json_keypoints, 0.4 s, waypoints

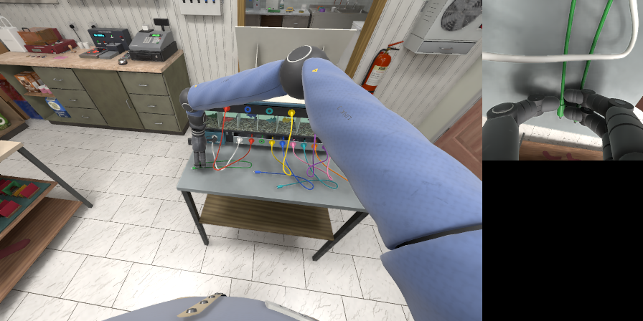R 736 302 6, -15 7 -99, -94 -31 12, 6, tips 0 -16 159, 15 11 160, -15 13 159. Base. Camera 136 9 707, 68 9 -73, 13 -99 0
{"arm": {"points": [753.8, 294.1, 124.5, 747.8, 306.2, 4.5, 723.7, 298.3, 7.7], "thumb": [0.0, -16.3, 159.0], "index": [15.2, 10.9, 160.3], "middle": [-15.2, 12.6, 159.4]}, "base": [0.0, 0.0, 0.000]}

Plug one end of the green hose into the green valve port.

{"arm": {"points": [752.6, 294.6, 121.4, 744.9, 305.5, 1.7, 726.0, 299.3, 4.1], "thumb": [0.0, -12.4, 156.8], "index": [15.2, 8.5, 158.4], "middle": [-15.2, 10.7, 159.1]}}
